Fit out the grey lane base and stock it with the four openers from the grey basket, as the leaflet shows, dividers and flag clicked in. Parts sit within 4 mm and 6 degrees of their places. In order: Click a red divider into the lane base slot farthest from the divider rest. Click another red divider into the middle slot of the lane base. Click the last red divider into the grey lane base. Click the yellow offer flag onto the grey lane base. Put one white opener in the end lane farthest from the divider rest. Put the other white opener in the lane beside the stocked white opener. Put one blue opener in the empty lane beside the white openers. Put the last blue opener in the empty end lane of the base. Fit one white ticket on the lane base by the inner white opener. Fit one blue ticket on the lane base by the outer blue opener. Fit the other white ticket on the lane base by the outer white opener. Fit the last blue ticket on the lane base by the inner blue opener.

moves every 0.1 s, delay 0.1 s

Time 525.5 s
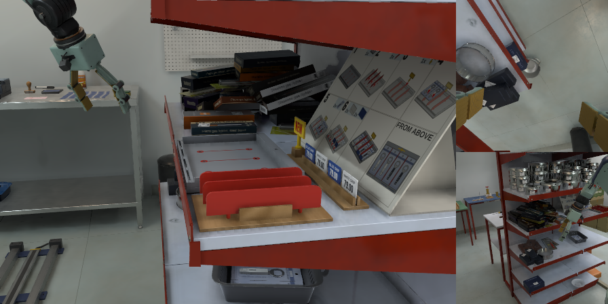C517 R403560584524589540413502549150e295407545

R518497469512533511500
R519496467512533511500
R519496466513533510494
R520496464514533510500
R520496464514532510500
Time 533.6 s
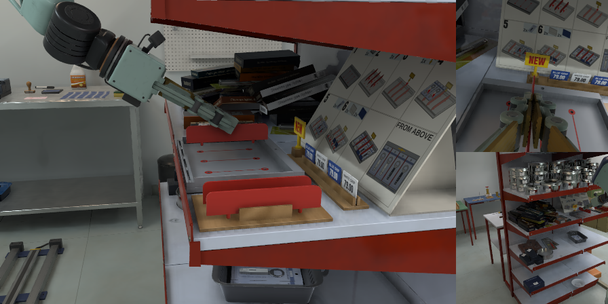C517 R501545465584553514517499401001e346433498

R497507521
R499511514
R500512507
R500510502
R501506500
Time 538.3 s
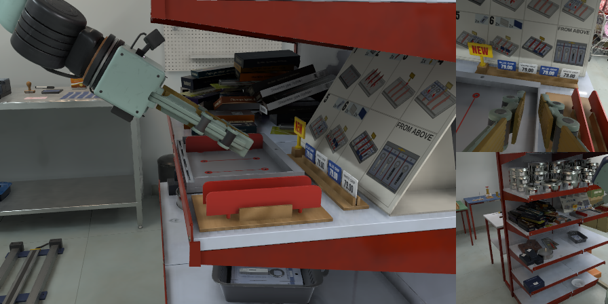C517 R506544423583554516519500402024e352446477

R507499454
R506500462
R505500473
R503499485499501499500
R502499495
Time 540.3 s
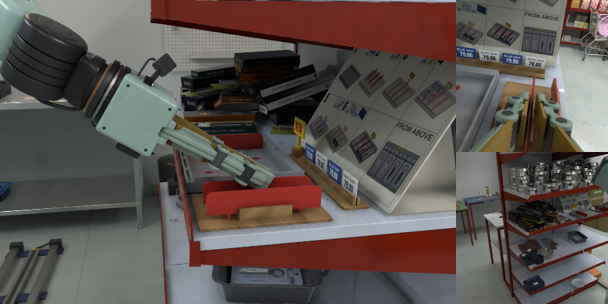C517 R514552403583553515518499402004e360463461

hold
hold
hold
R500491500
R500482501
R498481509
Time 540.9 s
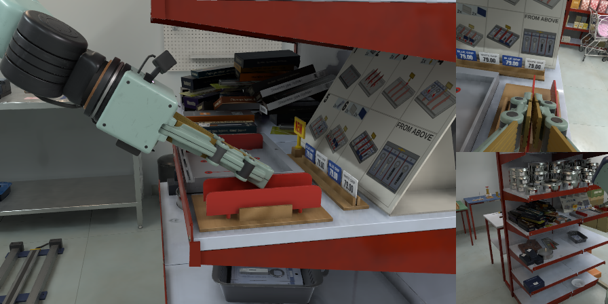C517 R514549403583553515518499402001e360463462

R497488517
R495494525
R493497530
R492500540
R491501548
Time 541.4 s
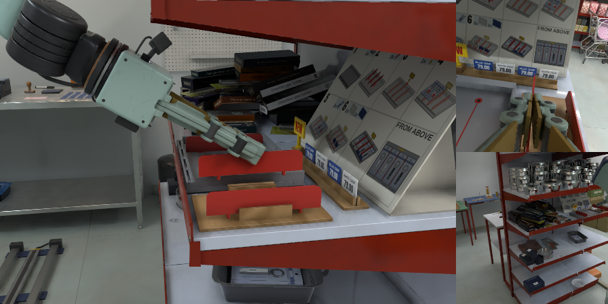C517 R511545415584552515518499402001e356454469

R490499551
R490500551
R490500550
R491500548
R493500541
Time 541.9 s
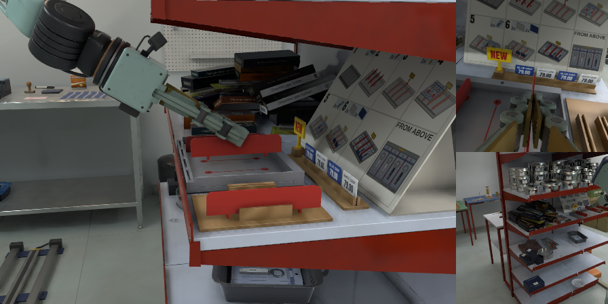C517 R505545443584552514517499401001e350441486

R495502531
R496507523
R498510516
R500511508
R501511503
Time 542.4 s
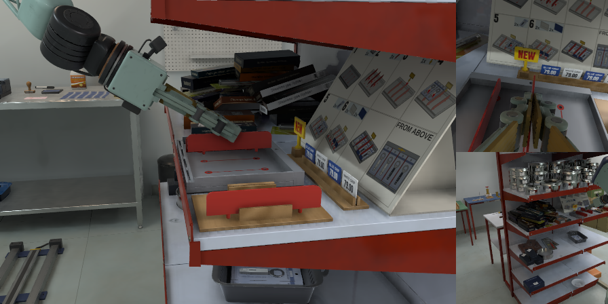C517 R503548457583553515518499402001e348436494

R501507501
hold
hold
hold
R500502500
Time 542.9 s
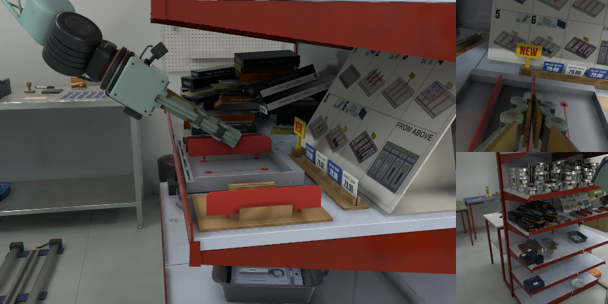C517 R503550457583553515518499402001e350437493

R500504500
R500506500
R500506500
R500504500
hold
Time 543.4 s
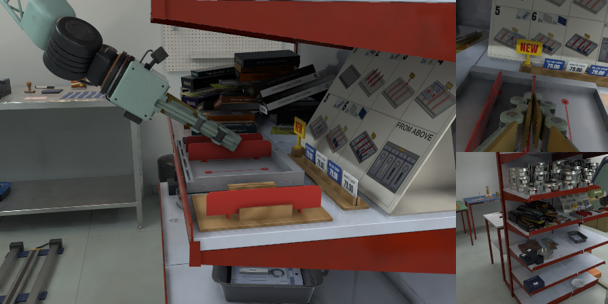C517 R503553457583553515518499402001e350438493

R500500500
hold
hold
R500502500
R500504500
R500507500
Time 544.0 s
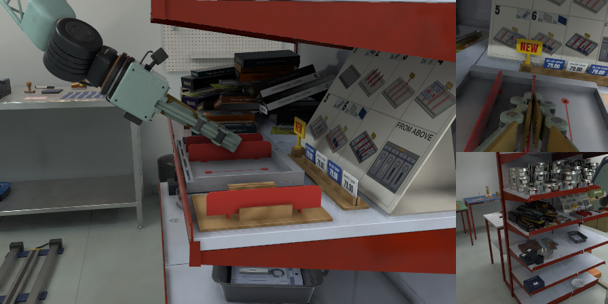C517 R503553457583553515518499402001e351438493

R500511500
R500512500
R500510500
R500505500
R500500500
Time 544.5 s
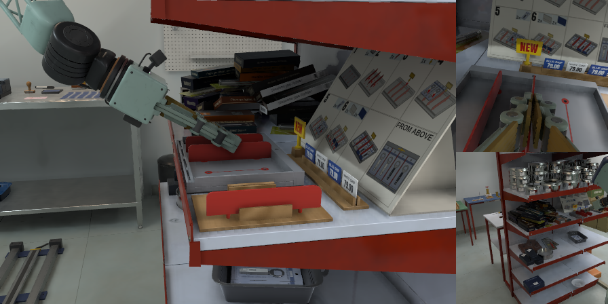C517 R503553457584552515518499402001e351438492

R500498500
hold
hold
R500498500500500500510
hold
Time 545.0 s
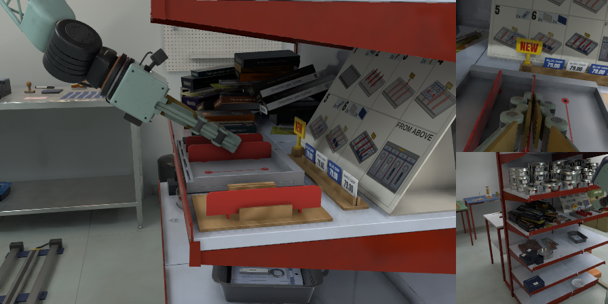C517 R503553457583553515518500402001e351438493

hold
hold
hold
hold
R499495500500500500508
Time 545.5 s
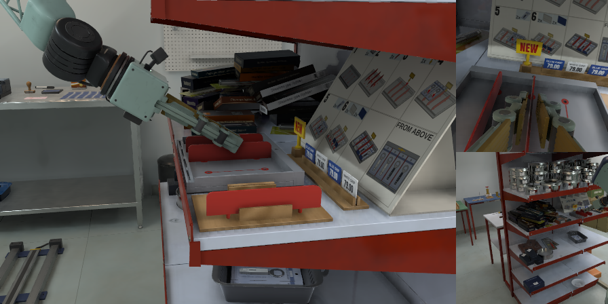C517 R503552457583553516518500402016e350438493

R498485500
R498480494
R499483484
R502489473
R504494465
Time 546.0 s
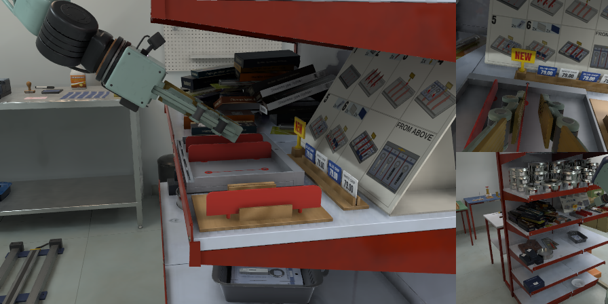C517 R502545452583553515518500402024e348436493

R507499458
R508501451
R508500447
R508500446
R508500446
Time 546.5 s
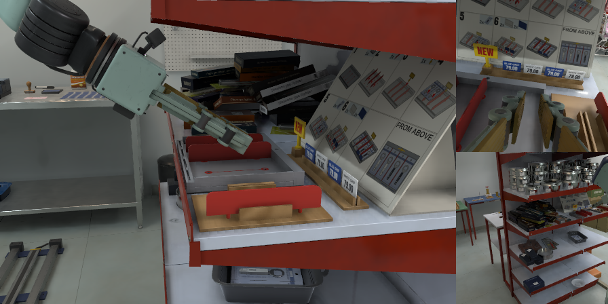C517 R506544427582554517519500402024e352445479

R508500446
R509500447
R509499450
R507499458
R505499471499502497500
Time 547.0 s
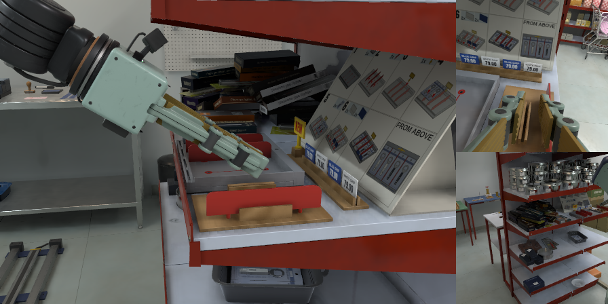C517 R510544398582555517520501402024e357461461

R504500484
R502500494
R501500499
hold
hold
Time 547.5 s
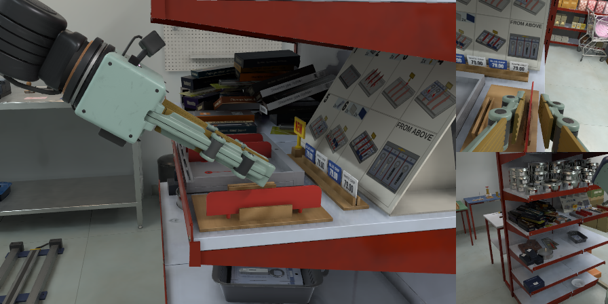C517 R512544392583553515518500402024e359466456

R504508501
R507516502
R508520501
R506515501
R503508500
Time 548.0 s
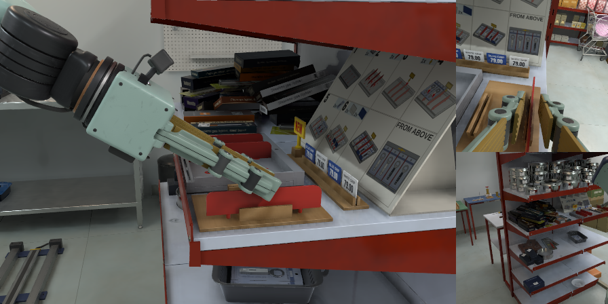C517 R514551392583553515518500402024e361469455

R501504500
hold
R500500500500500500476
hold
hold
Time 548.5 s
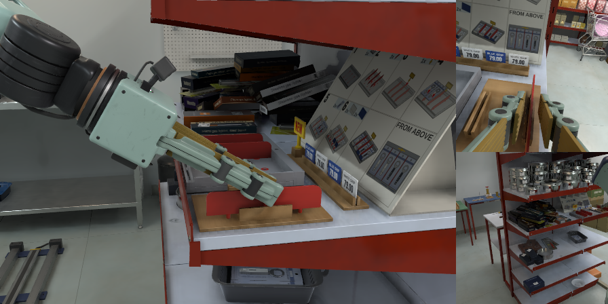C517 R515552392584553515518499402019e362470455

hold
hold
hold
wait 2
R500490500
R500481502
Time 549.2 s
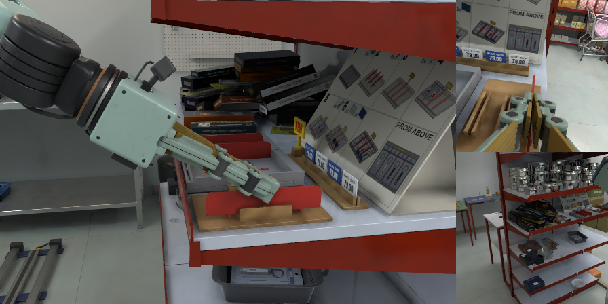C517 R515552392584553515518499402001e362470455

R497481510
R496488519
R495494528
R493499535
R491500544
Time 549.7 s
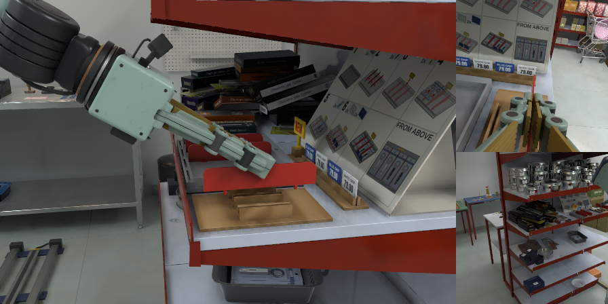C517 R513545400584552515518499402001e359462461

R490499551
R489499554
R490500552
R491500544
R493502536
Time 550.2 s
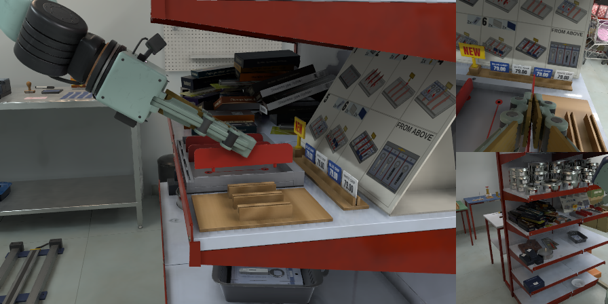C517 R508545427585551513516499401001e352446478

R496506527
R498510519
R500512510
R501511503
R501507500
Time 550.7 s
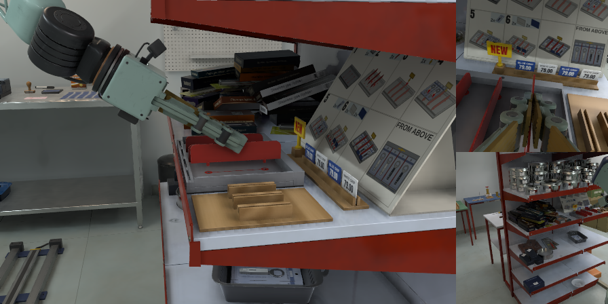C517 R505549440584553514518499402001e351442484

hold
hold
hold
R500502500
R500503500
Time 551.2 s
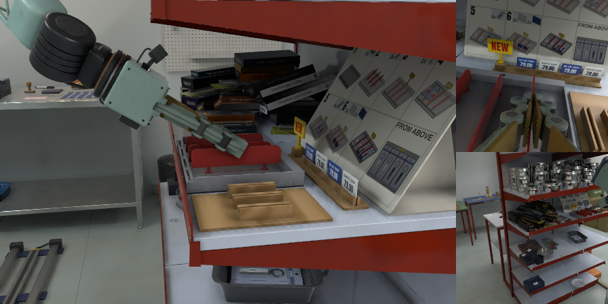C517 R505550440584553515518499402001e352443484

R500505500
R500506500
hold
hold
R500500500
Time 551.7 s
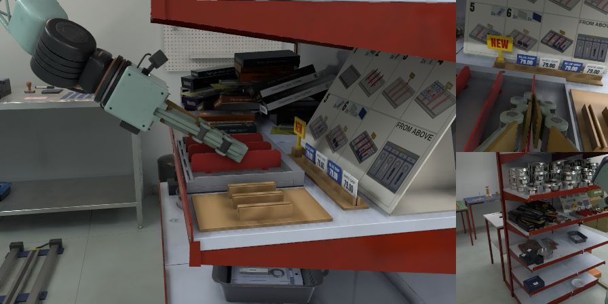C517 R505553440584553515518499402001e353444483

hold
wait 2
R500502500
R500504500
R500507500
R500511500
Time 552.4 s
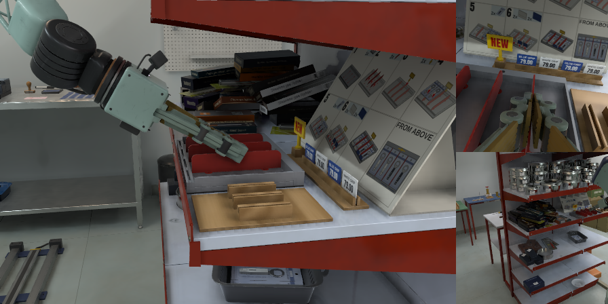C517 R505553440584552515518499402001e353444483

R500512500
hold
R500505500
R500499500
R500498501
